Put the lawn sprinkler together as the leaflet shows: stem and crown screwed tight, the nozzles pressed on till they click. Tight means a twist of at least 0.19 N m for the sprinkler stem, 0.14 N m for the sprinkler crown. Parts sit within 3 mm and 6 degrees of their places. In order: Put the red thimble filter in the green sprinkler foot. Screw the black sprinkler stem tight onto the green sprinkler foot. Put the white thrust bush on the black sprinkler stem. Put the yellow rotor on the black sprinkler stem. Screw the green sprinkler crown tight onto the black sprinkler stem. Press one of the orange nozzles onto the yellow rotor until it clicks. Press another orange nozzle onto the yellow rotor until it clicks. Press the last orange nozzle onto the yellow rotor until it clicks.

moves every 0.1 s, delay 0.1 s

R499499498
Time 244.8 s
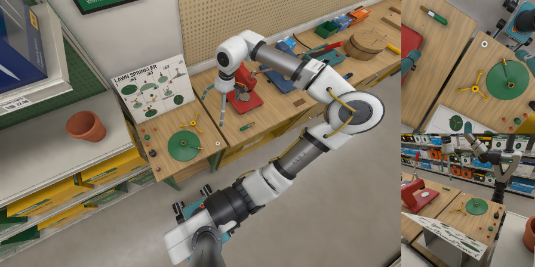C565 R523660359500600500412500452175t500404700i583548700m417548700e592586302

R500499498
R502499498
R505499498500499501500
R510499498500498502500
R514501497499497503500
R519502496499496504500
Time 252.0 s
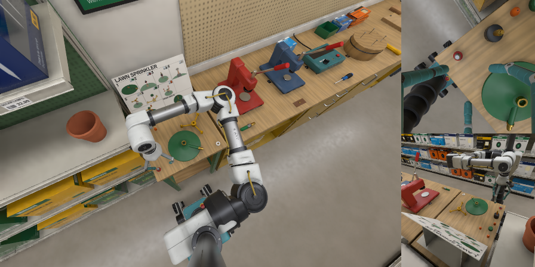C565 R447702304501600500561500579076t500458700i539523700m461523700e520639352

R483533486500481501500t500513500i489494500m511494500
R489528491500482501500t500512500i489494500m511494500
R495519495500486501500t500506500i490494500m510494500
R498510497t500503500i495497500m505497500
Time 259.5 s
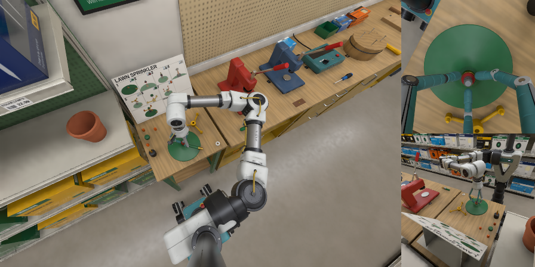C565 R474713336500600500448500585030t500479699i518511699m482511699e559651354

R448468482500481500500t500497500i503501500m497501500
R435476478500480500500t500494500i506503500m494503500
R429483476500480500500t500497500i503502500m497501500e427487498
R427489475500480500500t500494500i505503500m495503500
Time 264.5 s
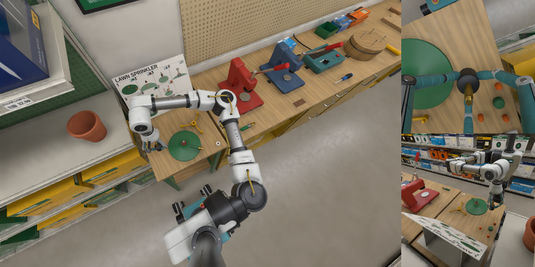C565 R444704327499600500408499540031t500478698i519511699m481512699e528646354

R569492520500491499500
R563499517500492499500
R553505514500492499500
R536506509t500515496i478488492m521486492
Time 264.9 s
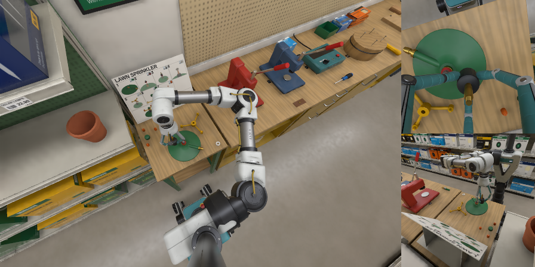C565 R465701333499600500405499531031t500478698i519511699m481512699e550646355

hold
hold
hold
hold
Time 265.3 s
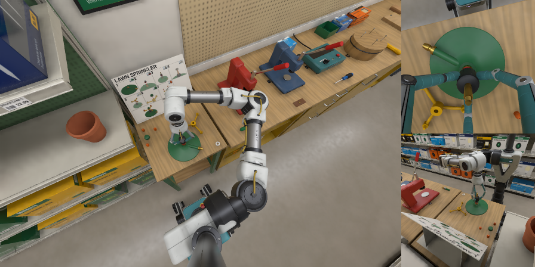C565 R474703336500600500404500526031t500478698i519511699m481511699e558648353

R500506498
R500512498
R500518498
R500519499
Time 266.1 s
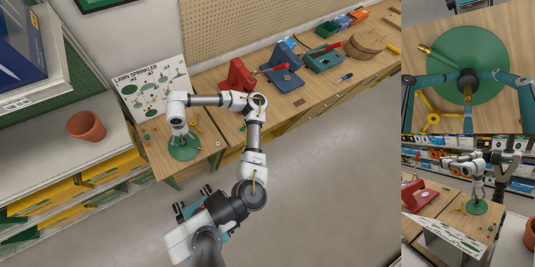C565 R474710336500600500404500527031t500478698i519511699m481511699e559652353

R500501499500562500500
R500500498500571500500
R500500499500575500500
R500500499500576500500e504497499
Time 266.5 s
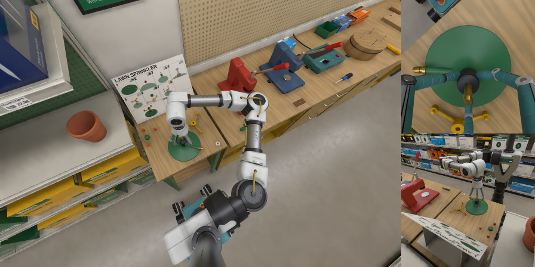C565 R474711336500600500431500572031t500478698i519511699m482512699e560651354

R500500498500576500500
R500500498500576500500i477489492m521486492
R500500498500576500500
R500500498500577500500e503496499
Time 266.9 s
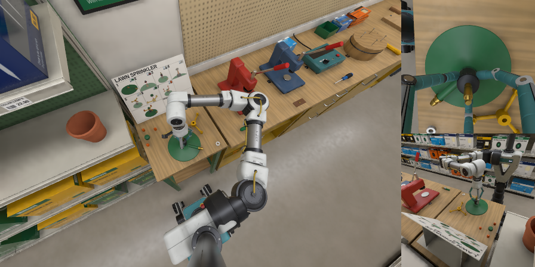C565 R474711336500600500505500600031t500478698i519511699m482512699e560650353

R500500498500577500500
R500500498500576500500
R500500498500576500500
R499500498500576500500e503496499
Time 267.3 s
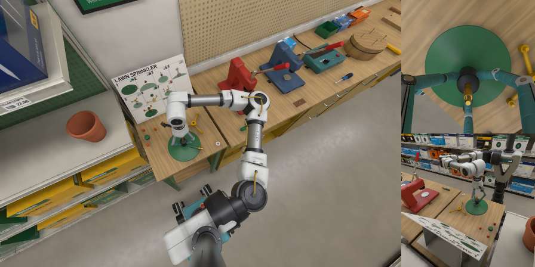C565 R474711336500600500576500565031t500478698i519511699m482512699e561648353

R499500498500576500500
R499500498500576500500
R500500498500576500500
R500500499500577500500i477490492m520485492e504497499
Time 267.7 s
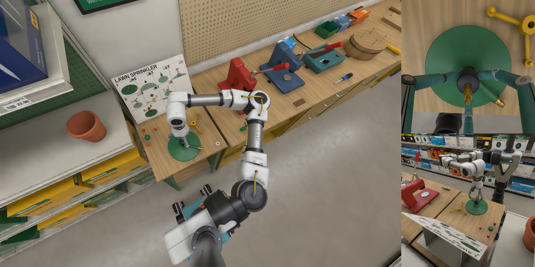C565 R474711336500600500599500490031t500478698i519511699m482512699e560647353

R500500499500577500500
R499499498500577500500
R499499498500576500500e503495499
R499500498500576500500
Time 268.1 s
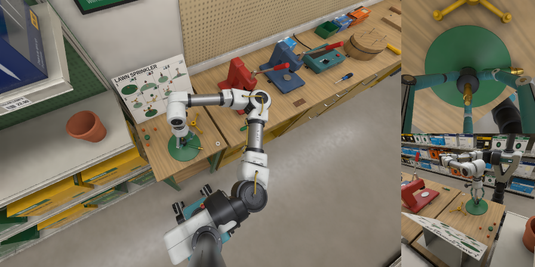C565 R474711336500600500560500420031t500478698i518511699m481511699e561646353

R499500498500576500500
R499500499500576500500
R499500499500576500500e504496499
R499499499500576500500
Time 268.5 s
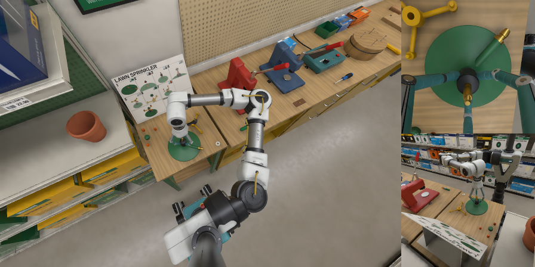C565 R474711336500600500484500401031t500478698i518511699m481511699e561645353

R500499499500577500500i478489492m521487492
R500500499500573500500
R500500499500554500500e504497499
R500499499500532500500
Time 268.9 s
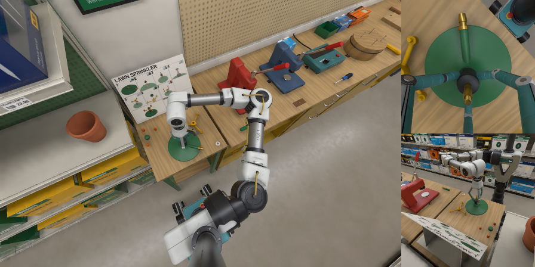C565 R474711336500600500417500444031t500478698i519511699m481511699e561643353

hold
hold
hold
hold
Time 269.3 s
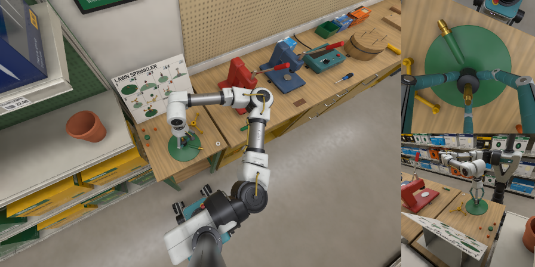C565 R474711335500600500405500468031t500478698i519511699m481511699e561642352

Rt500511497i483491494m516490494
R499500499t500504499i494497498m506496498
R499500499500499500500t500499500i501500500m499500500
R499500498500495500500t500499500i501501500m499500500
R499500498500478500500t500498500i501501500m499501500
R500499498500459500500t500498500i501501500m498501500
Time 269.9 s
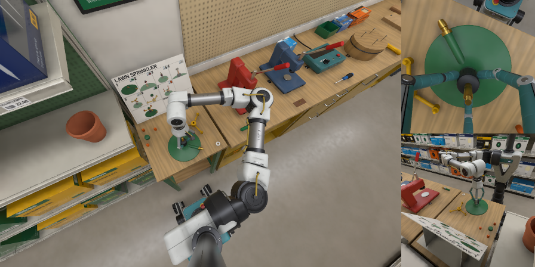C565 R474711335500600500406500466035t500476699i521512699m479512699e561642352

R500499499500442500500t500495500i505502500m495503500e503505500
R500499499500434500500t500495500i505502500
R499499499501430500500
R499499498501429500500t500499501
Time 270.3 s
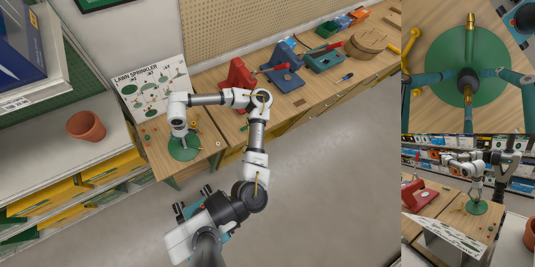C565 R475711335500600500440499420046t500470699i525515699m475515699e561643352

R499499498501429500500t500499501m499500501e501504500
R500499498500429500500
R500498499500428500500
R500499499500428500500
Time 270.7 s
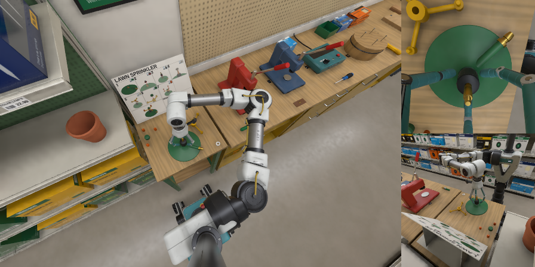C565 R474711335500600500512500401048t500469700i526515699m473515700e561645353

R499499499500428500500
R499499498500428500500e502504500
R499499498501428500500
R500498498501428500500
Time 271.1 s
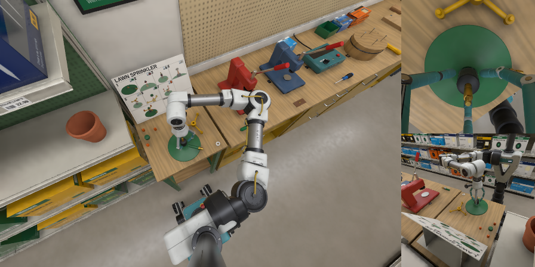C565 R474711335500600499578500437048t500469700i526515699m473515700e561647353

R500499498501429500500
R500499499500429500500
R499499499500429500500e504505500
R499499499500428500500
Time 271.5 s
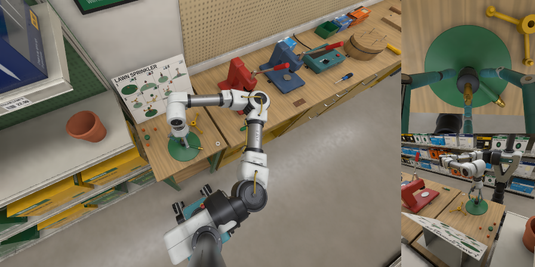C565 R474712336500600500600500508048t500469700i526515699m473515700e560648353

R499499499500428500500
R500499498500428500500e504504500
R500499498500428500500
R500499498500428500500
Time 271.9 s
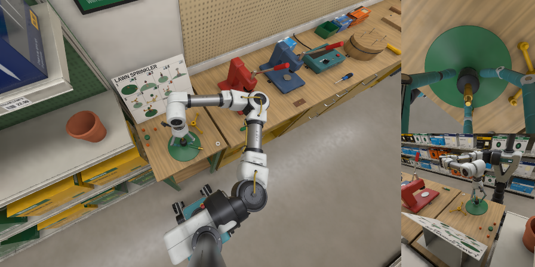C565 R474711335500600500566500575048t500469700i526515699m473515700e560649353

R500499499500428500500
R499499499500432500500e501501499
R499499499500450500500
hold
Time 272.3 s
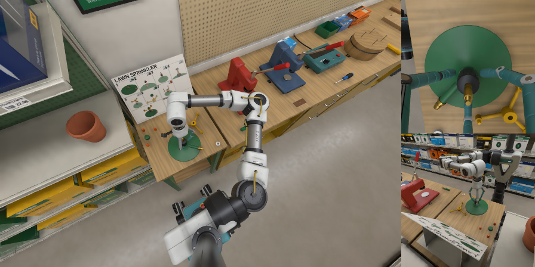C565 R474711335500600500497500600048t500469700i526515699m473515700e560650353

R500499498500487500500
Rt500503500i498499501m503498500
Rt500505500i497498501m505497500
Rt500505500i496498500m505497500
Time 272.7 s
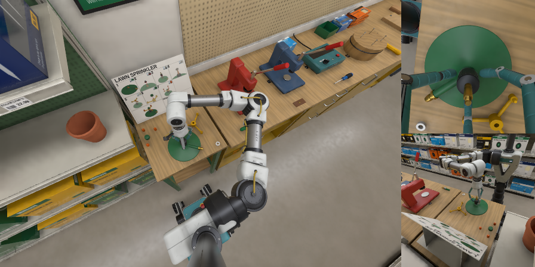C565 R474712336500600500480500598045t500471700i525514700m475514700e560650353

Rt500505500i495497500m505497500
Rt500503499i496498499m504498499
Rt500508498i489494497m511494497
Rt500510497i487492495m514492495
Rt500510497i486492495m515492495
R499499498500504500500m514492495
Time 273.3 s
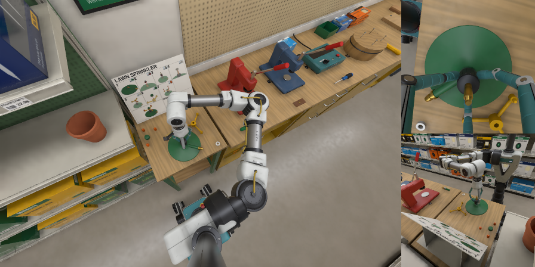C565 R474712336500600500479500598032t500478699i520511699m480511700e560650353

R499498498500521500500
R499498499500542500500
R499498499500559500500i486492496m514491495
R499499499501567500500t500510497i485492495
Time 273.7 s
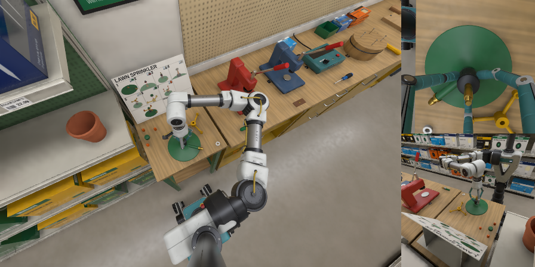C565 R474712336500600500496500600032t500478699i520511699m481511699e560650353

R499499499501570500500m515491494
R499499498500572500500t500511497m516491494e503496499
R500498499500572500500t500512497i484492495m516490494
R500498499500572500500i482491494m517489494
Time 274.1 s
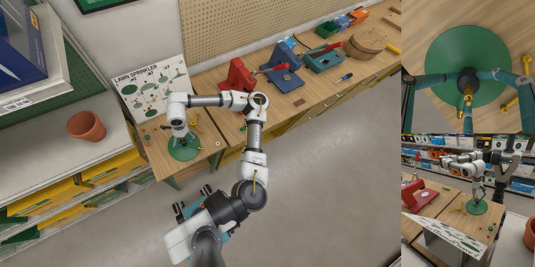C565 R474712336500600500564500577032t500478698i520511699m481511699e560650353

R500499499500572500500
R499499499500572500500t500513496
R499499498500572500500m518489493e503495499
R499498498500572500500
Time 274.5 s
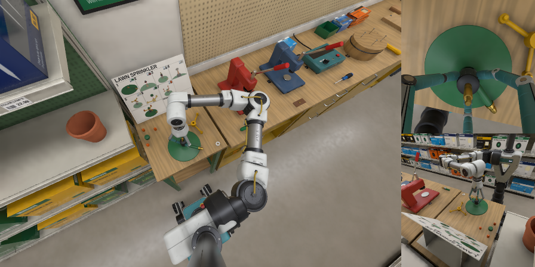C565 R474712336500600500599500511032t500478699i519511699m481511699e560648353

R500498498500573500500i481490493m519489493
R500499499500573500500t500514496i480490493m519488493
R500499499500572500500
R500498499500572499500m520488493e501494499
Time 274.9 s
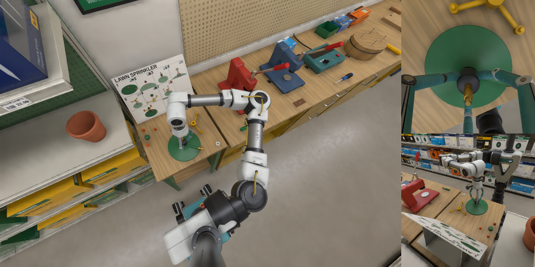C565 R474712335500600500579500439031t500478698i520511699m481511699e561647353

R500498498500572499500
R500498498500572500500
R500499498500572500500
R500498498500572500500
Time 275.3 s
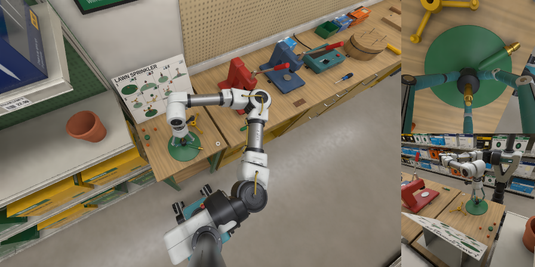C565 R474712335500600500514500401031t500478698i519511699m481511699e561645353

R500498498500572500500e504496499
R500498498500572500500
R500499498500572500500
R499499498500569500500
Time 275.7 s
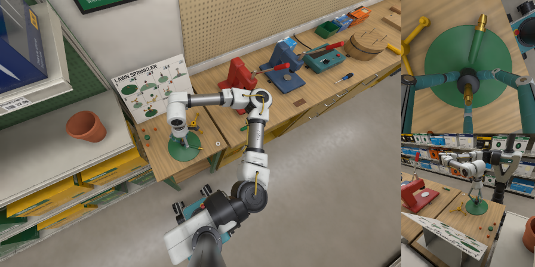C565 R475712335500600500441500419031t500478698i519511699m481511699e561643352

R499498498500551500500
R499498498500530500500
hold
Rt500513497i481490494m519488493
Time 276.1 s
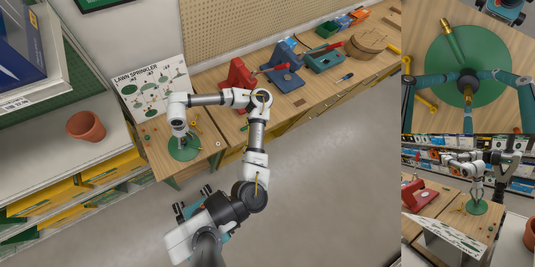C565 R474711335500600500406500466031t500478698i519511699m481511699e561643352

hold
hold
Rt500510497i486493495m514492495
Rt500503499i495498499m505497499
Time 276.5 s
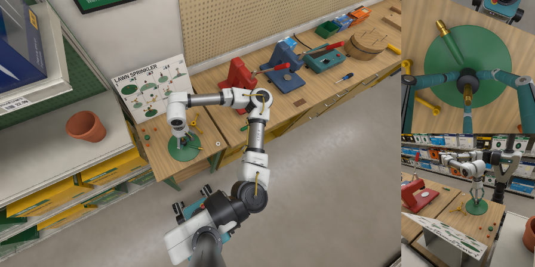C565 R474711335500600500405500470032t500477699i519511699m480510699e561643352

Rt500499500i501500500m500501500
R500499499500496500500t500499500i501501500m499501500
R500499499500479500500t500499500i501501500m499501500e503500499
R500499499500458500500t500498500i502501500m498501500
R499499499500442500500t500495500i505503500m495503500
R499499498500433500500t500495500i505503500m495503500
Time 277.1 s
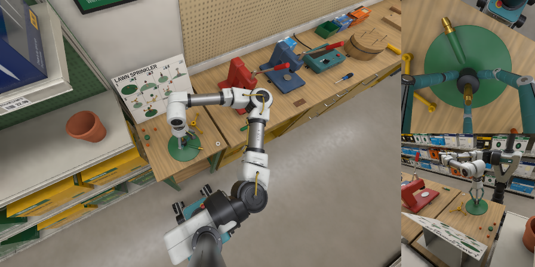C565 R474712335500600500411500454037t500475699i521513699m478512700e561643352

R499499498501430500500e502503500
R500499498501429500500m499501500
R500499498501428500500
R500499499500428500500t500499501
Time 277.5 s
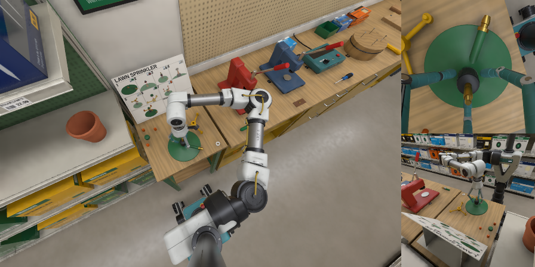C565 R474712335500600500464500407048t500470699i526515699m473515700e561644352

R500499499500428500500
R500499499500428500500
R500499498500428500500e503505500
R499499498500428500500
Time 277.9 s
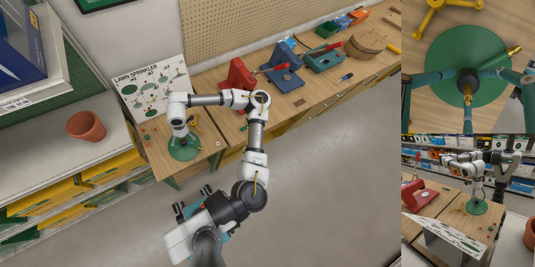C565 R474712336500600500539500408049t500469700i526515699m473515700e561646353

R499499499501428500500
R499499499501428500500
R500499499501428500500e504504500
R500499498500428500500
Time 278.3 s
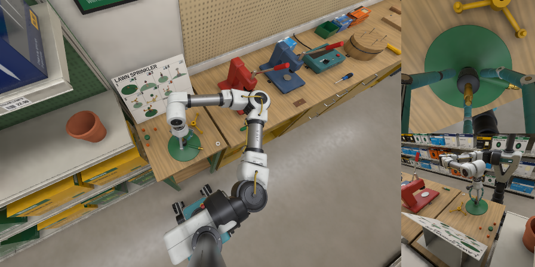C565 R474712335500600500592500461049t500469700i526515699m473515700e560647353

R500499498500428500500
R500499498500428500500
R499499499500428500500e504504500
R499498499500428500500
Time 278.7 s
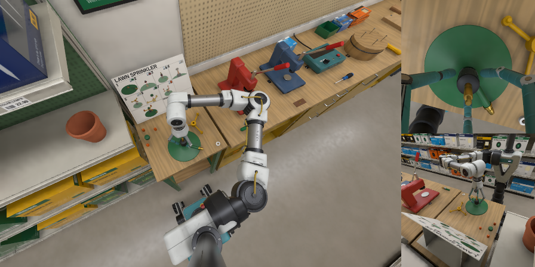C565 R474712335500600500593500536049t500469700i526515699m473515700e560648353

R499498499500428500500
R499499498500428500500
R500499498500428500500e501502499
R500499498500432500500
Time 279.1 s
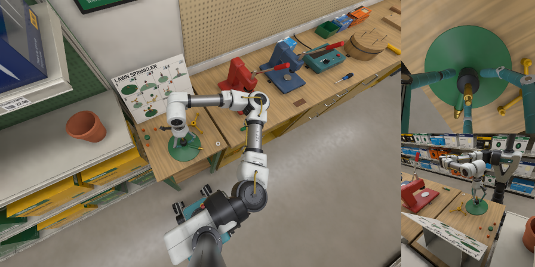C565 R474711335500600500542500591049t500469700i526515699m473515700e560649353

R500499499500450500500
R500499499500470500500
hold
Rt500504500i498498500m503499500
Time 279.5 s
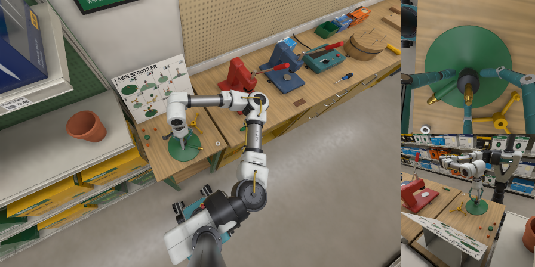C565 R474712336500600500484500599049t500469700i526515699m473515700e560650353

Rt500506500i496497500m505498500
Rt500506500i496497500m505497500
Rt500505500i496498500m505497500
Rt500503499m503498499
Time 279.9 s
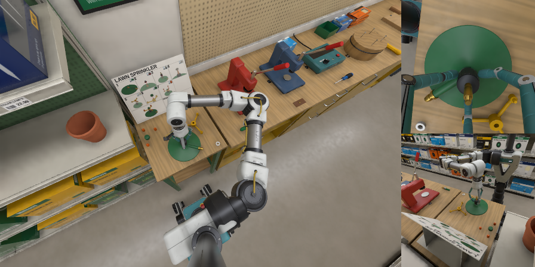C565 R474712336500600500479500598039t500475700i523513699m478513700e560650353

Rt500508497i491495497m509495497
R499499498500504500500t500513496i485491495m515491495
R499499498500522500500t500513496i484491494m516491494
R499499498500542500500t500511497i486492496m514491495
